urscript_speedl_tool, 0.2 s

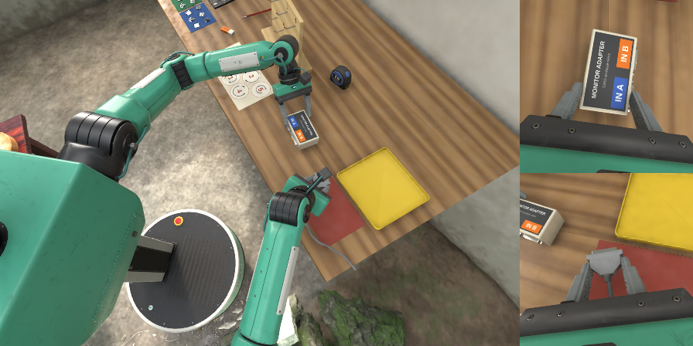R 98 695 243, 42 74 53, 78 0 -62, 42. L 55 719 492, 18 85 -50, -94 -1 -34, 69. Camera 765, -9 92 38, 100 10 0

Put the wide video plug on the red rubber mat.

speedl(in_tool([-0.078, 0.070, 0.115, 0.00, 0.00, 0.00]), a=5) # right
rq_move(179) # right
speedl(in_tool([-0.034, -0.026, -0.021, -0.13, 0.04, 0.23]), a=5) # left
rq_move(117) # left
